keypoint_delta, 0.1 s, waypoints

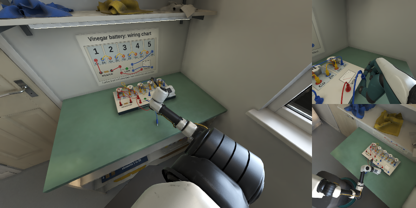R 77 508 612, -16 81 56, 83 -19 52, 2, tips 17 34 107, 19 57 108, 6 45 63, -11 43 56, -22 42 51. Base. Head -45 45. Camera 1483, 1 72 70, 100 -1 0

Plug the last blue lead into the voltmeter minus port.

R560533588462498474452506473t501509496i501491495m500500500r500500500l501500501 B500500500 E498500
